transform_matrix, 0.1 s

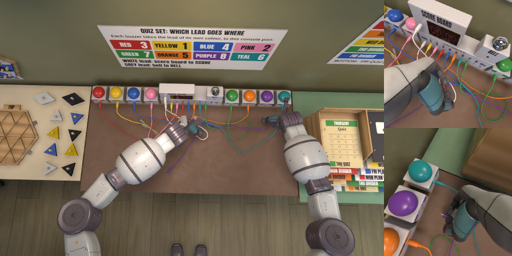R 938 -392 45, 23 55 -80, -5 -81 -58, 0, tips 24 43 133, 28 68 136, 9 56 78. L 876 -37 96, -7 -66 -75, -66 -53 53, 10, tips 24 -36 133, 26 -80 135, 9 -55 93. Base. Camera 627 -4 1236, 22 0 -98, 2 -100 1
right matrix: 0.972 -0.051 0.231 0.938 -0.174 -0.815 0.553 -0.392 0.160 -0.578 -0.800 0.045; gripper: 0.000; thumb: 0.024 0.043 0.133; index: 0.028 0.068 0.136; middle: 0.009 0.056 0.078
left matrix: 0.748 -0.661 -0.067 0.876 -0.528 -0.531 -0.663 -0.037 0.402 0.531 -0.746 0.096; gripper: 0.010; thumb: 0.024 -0.036 0.133; index: 0.026 -0.080 0.135; middle: 0.009 -0.055 0.093
base: 0.000 0.000 0.000

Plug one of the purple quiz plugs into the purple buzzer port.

right matrix: 0.973 -0.044 0.226 0.961 -0.166 -0.815 0.555 -0.391 0.160 -0.578 -0.800 0.045; thumb: 0.025 0.053 0.128; index: 0.029 0.058 0.130
left matrix: 0.748 -0.660 -0.067 0.876 -0.528 -0.531 -0.663 -0.037 0.402 0.531 -0.746 0.096; gripper: 0.011; index: 0.025 -0.080 0.136
